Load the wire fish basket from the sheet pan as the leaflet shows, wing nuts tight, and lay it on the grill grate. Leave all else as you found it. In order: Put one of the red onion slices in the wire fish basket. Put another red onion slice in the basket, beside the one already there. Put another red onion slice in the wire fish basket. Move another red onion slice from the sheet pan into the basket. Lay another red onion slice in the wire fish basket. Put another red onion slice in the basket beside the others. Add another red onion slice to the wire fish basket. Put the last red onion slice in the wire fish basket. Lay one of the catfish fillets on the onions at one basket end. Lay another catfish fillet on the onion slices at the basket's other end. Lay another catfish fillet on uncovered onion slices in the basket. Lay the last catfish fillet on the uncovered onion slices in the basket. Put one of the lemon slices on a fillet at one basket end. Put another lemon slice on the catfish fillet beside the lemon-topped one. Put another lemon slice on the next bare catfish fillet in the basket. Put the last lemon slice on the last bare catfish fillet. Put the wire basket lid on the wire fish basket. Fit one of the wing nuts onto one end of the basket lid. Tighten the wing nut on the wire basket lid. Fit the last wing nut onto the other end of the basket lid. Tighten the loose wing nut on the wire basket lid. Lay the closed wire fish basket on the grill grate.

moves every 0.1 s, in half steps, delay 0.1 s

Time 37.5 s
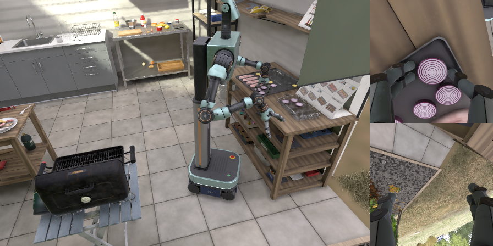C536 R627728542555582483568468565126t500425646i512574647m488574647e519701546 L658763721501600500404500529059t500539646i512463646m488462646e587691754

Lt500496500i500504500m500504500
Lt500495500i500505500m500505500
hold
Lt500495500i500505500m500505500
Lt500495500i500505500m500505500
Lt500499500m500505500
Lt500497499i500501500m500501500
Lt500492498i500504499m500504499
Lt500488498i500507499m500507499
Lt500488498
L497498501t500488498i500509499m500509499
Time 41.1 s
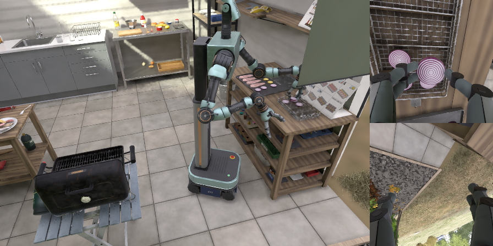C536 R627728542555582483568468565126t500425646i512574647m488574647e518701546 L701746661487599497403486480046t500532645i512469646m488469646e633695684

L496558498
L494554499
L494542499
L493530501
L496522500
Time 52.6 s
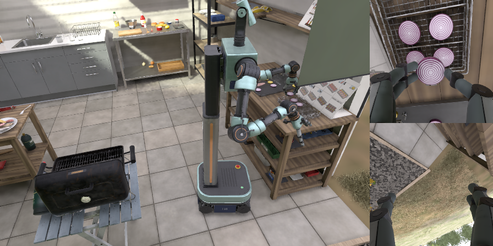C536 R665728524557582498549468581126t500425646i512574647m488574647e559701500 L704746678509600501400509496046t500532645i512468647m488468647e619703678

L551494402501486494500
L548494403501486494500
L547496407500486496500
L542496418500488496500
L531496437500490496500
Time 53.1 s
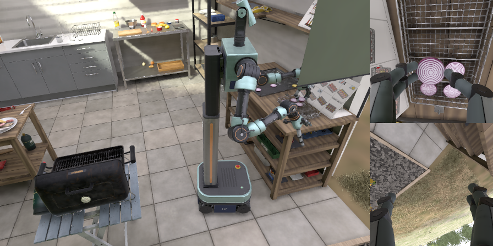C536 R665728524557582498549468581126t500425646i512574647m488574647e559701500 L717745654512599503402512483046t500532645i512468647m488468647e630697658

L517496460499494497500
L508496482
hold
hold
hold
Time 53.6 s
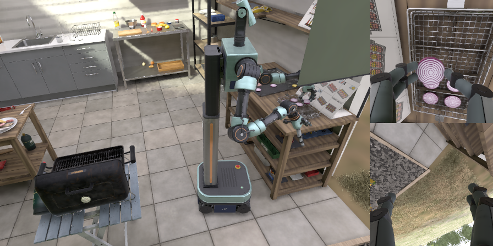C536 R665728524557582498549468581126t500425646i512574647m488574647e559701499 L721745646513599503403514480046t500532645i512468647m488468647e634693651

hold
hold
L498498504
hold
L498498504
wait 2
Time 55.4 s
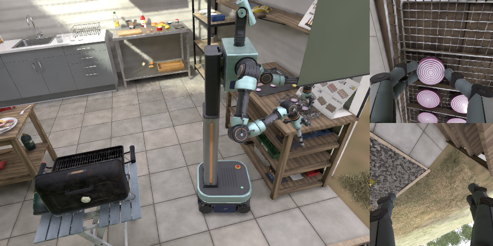C536 R665728524557582498549468581126t500425646i512574647m488574647e559701499 L722761646513599503403514479046t500532645i512468647m488468647e635692652

hold
Lt500492499i500506499m500507499
Lt500497500i500502500m500502500
Lt500501500i500499500m500499500
Lt500502500i500498500m500498500
Lt500503500i500497500m500497500
Lt500503500
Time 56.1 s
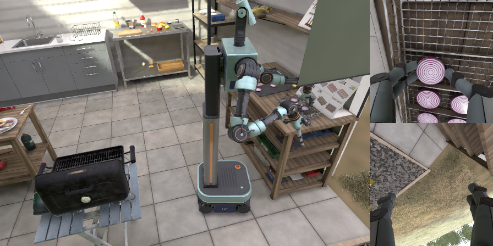C536 R665728524557582498549468581126t500425646i512574647m488574647e559701499 L722762646513599503403514479050t500533645i512467647m488466647e635692652

Li500498500m500498500
Lt500503500
L497496501
L496482500
L495462502
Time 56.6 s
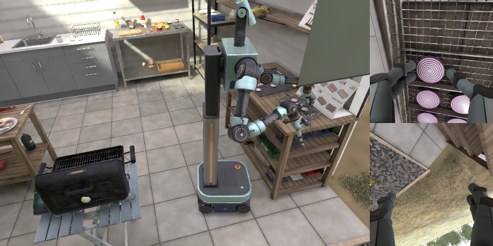C536 R665728524557582498549468581126t500425646i512574647m488574647e559701499 L722761646513599503403513479055t500536645i512464647m488464647e635692652

L490438509
L484426522
L469444552499504502500
L453472584500506504500
L442492606500508504500
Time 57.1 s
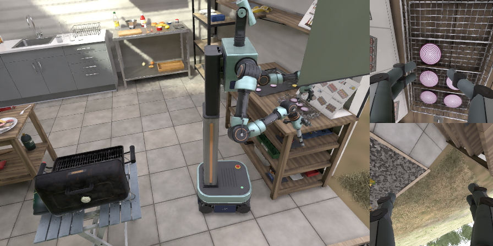C536 R665728524557582498549468581126t500425646i512574647m488574647e559701499 L717748653513599503403513481056t500537645i512464647m488464647e631696654

L444496606500508504500
L444496605500506504500
L444496605499506506500
L443496602499506506500
L442496606500508504500
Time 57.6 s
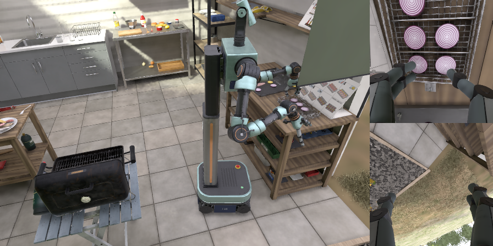C536 R665728524557582498549468581126t500425646i512574647m488574647e559701499 L703747679509600502401509487056t500537645i512464647m488464647e620703674

L442494604498508504500
L442494606498508504500
L443494602500506504500
L443496602500506504500
L443496602499508506500
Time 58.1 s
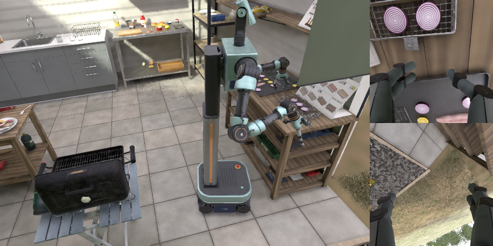C536 R665728524557582498549468581126t500425646i512574647m488574647e559701499 L690746703506600501400506493056t500537645i512464647m488464647e607700699

L443496602498508506500
L442494604500506504500
L443494602500506504500
L446494595500506504500
L451494588498506504500
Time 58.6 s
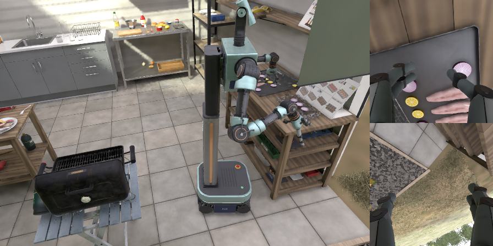C536 R665728524557582498549468581126t500425646i512574647m488574647e559701499 L674745732501600501400501500056t500537645i512464647m488464647e595687720

L463496567499506502500
L475496544
L485498520
L493498506
hold
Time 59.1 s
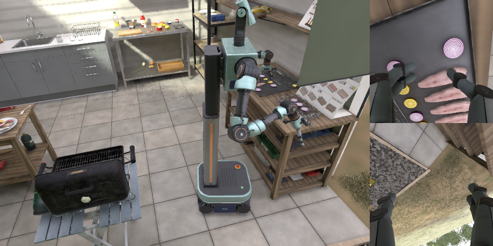C536 R665728524557582498549468581126t500425646i512574647m488574647e559701500 L667745745500600500400500503056t500537645i512464647m488464647e589676729

hold
hold
hold
L497496497
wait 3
B499504497
B495514487
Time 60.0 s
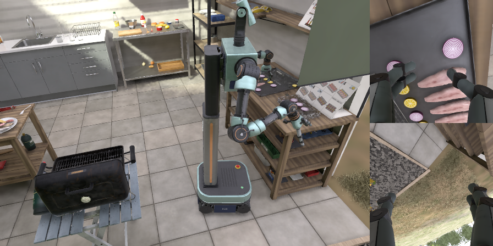C536 R665728524557582498549468581126t500425646i512574647m488574647e559701500 L667745745500600500400500503056t500537645i512464647m488464647e589676729

B490528473
B486543459
B483553450
B481559446
L501502503 B481558446
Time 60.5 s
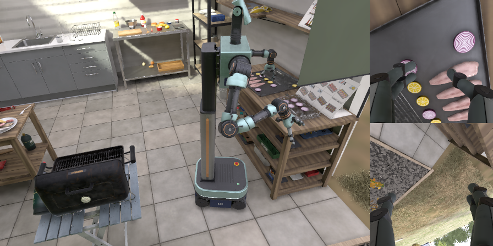C536 R652728529557582493557468576126t500425646i512574647m488574647e544701516 L677744748500600501401500513056t500537645i512464647m488464647e598676742

B484551452
B488540461
L499494491502500501500 B492525475
L499494491
hold
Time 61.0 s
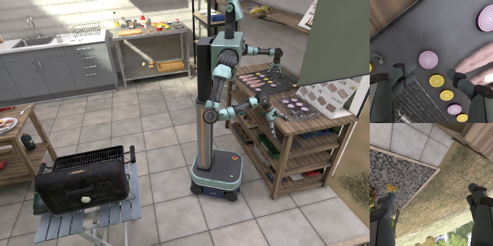C536 R634727541555582483568468566126t500425646i512574647m488574647e525701543 L692745754500600500404500528056t500537645i512464647m488464647e613677758

hold
hold
hold
hold
hold
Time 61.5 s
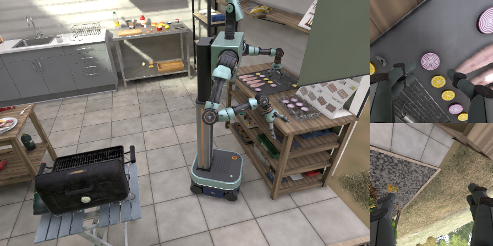C536 R633728540555582484568468566126t500425646i512574647m488574647e525701543 L692745752500600500404500528056t500537645i512464647m488464647e613677757

hold
hold
L501512498t500502500i500498500m500498500
L502532501
L504554502500502500500
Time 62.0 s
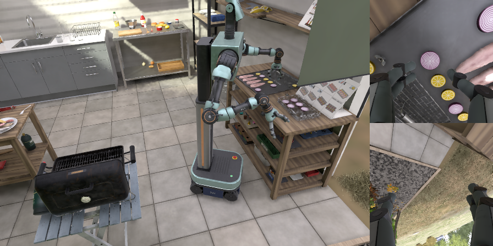C536 R633728540555582483568468566126t500425646i512574647m488574647e525701544 L692746753500600500404500528056t500537645i512464647m488464647e613677757

L503564503500502500500
L502558501
L500540500
L498530499
L498522499
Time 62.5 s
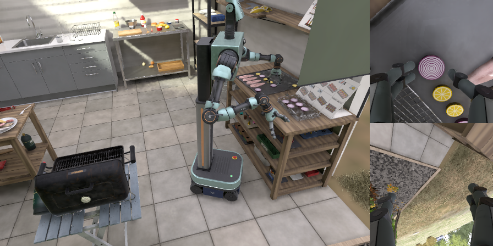C536 R633728540555582483568468566126t500425646i512574647m488574647e525701544 L693760753500600500404500529059t500539645i512463647m488462647e615686749

L496514498
hold
Li500499500
hold
Lt500496500i500504500m500504500
Lt500495500i500505500m500505500
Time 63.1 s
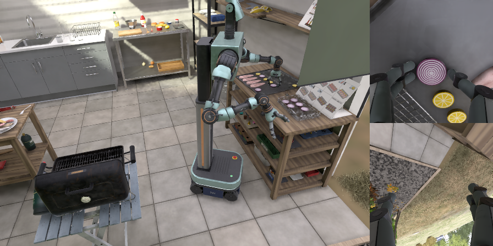C536 R633728540555582483568468566126t500425646i512574647m488574647e525701544 L693763753500600500404500529059t500539645i512462647m488462647e616687748

hold
Lt500495500i500505500m500505500
Lt500495500i500505500m500505500
Lt500501500i500505500m500501500
Lt500499500i500501500m500501500
Lt500494499i500504499m500505499
Lt500489498i500506499m500508499
Lt500488497i500508498m500509498
L497498501t500488498i500509499m500509499
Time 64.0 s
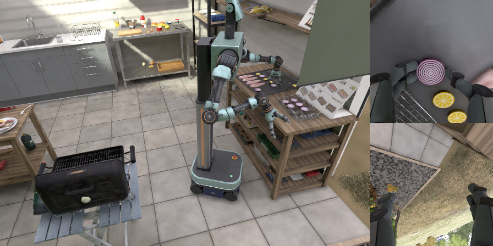C536 R633728540555582483568468566126t500425646i512574647m488574647e525701544 L693763753500600500404500529049t500533645i512468646m488466647e616687748

L497488501t500489498m500510499
L498476499
L500458500
L498442495
L500434474500496500500
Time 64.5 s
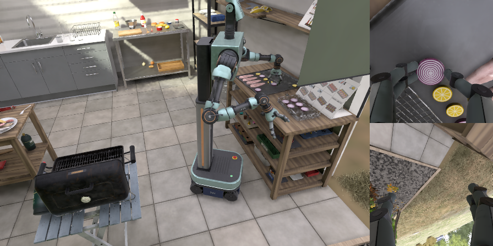C536 R633728540555582483568468566126t500425646i512574647m488574647e525701544 L693759753500600500404500529046t500531645i512469647m488468647e615685750

L504436445499492502500
L508458416498490504500
L510480395500488504500
L509494387500486504500
L509494387500484504500
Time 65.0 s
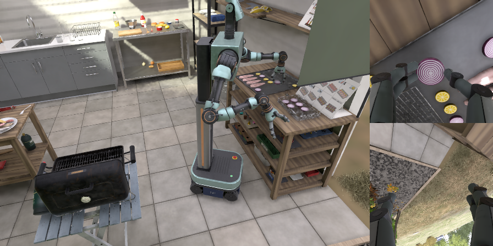C536 R633728540555582483568468566126t500425646i512574647m488574647e525701544 L695747735498600500402498521046t500531645i512469647m488468647e617687747

L508494390500486504500
L508496390500486504500
L509496388500486504500
L510494391500486504500
L509494388498486504500
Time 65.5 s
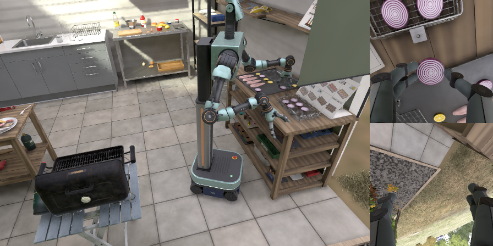C536 R633728540555582483568468566126t500425646i512574647m488574647e525701544 L698746707494600500401494508046t500531645i512469647m488468647e624699725

L508496390498486504500
R497498501 L509496388501486503500
L511494389501486503500
L511494389500486504500
L510496391500486504500
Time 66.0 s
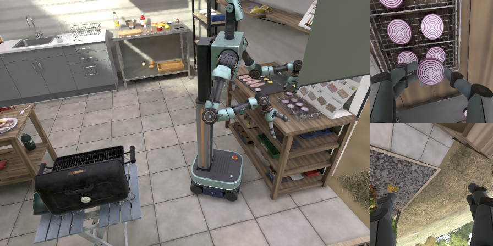C536 R633728540555582483568468566126t500425646i512574647m488574647e525701544 L701745678491600499401491496046t500531645i512469647m488468647e630702700

L510496391501486503500
L508496390499486502500
L507494397499486502500
L507494407499488502500
L505496433499490502500
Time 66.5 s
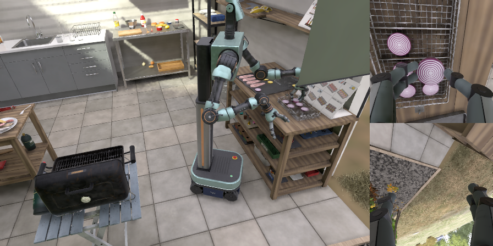C536 R633728540555582483568468566126t500425646i512574647m488574647e524701544 L703745653488599498402488485046t500531645i512469647m488468647e635696678

L504498454499494502500
L502498479
hold
hold
L497498503
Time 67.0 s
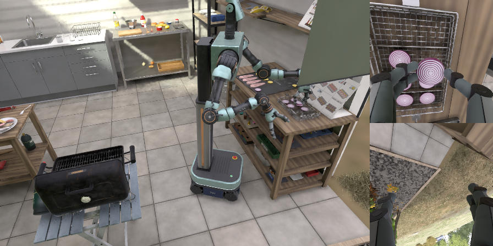C536 R633728540555582484568468566126t500425646i512574647m488574647e524701544 L705745642486599497403486480046t500531645i512469647m488468647e638691671

L498500504500498500500
L501514503
L505528504
L503548503
L499558502
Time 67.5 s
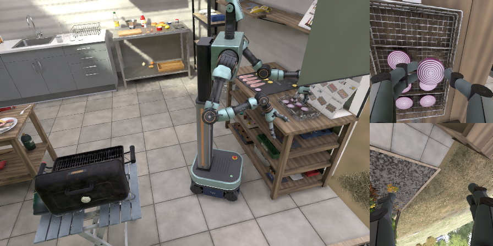C536 R633728540555582484568468566126t500425646i512574647m488574647e524701544 L705749642486599497403486479046t500531645i512469647m488468647e638691671

L493554501
L493540501
L493530501
L496522500
L496512500
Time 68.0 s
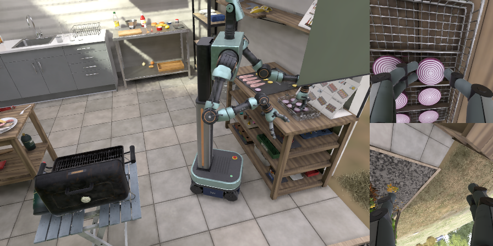C536 R633728540555582484568468566126t500425646i512574647m488574647e524701544 L704761642486599497403486479046t500531645i512469647m488468647e639691671

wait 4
L498500504
hold
hold
Lt500495499i500504499m500504499
Lt500499500i500500501m500500501
Lt500501500i500498500m500498500
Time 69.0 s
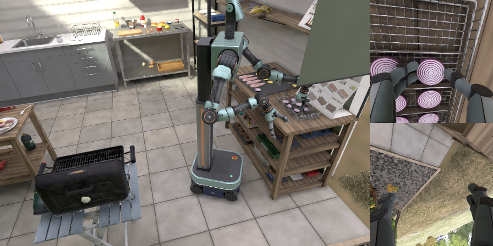C536 R633728540555582484568468566126t500425646i512574647m488574647e524701544 L704762642486599497403486479046t500532645i512469647m488468647e639691671

Lt500502500i500497500m500497500
Lt500503500i500495500m500495500
Li500496500m500496500
Lt500502500i500496500m500496500
Li500496500m500496500
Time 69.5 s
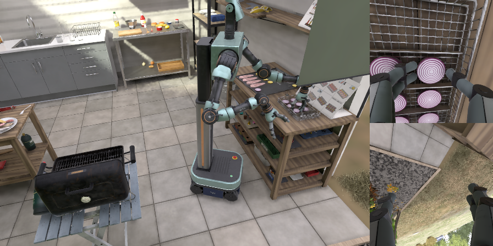C536 R633728540555582484568468566126t500425646i512574647m488574647e524701544 L704762642486599497403486479053t500536646i512466647m488465646e639691672

L499492502i500496500m500496500
L501478503m500496501
L503460503i500499500m500499500
L500442504m500502500
L493438512499504497500i500501500
L485448526500512496500
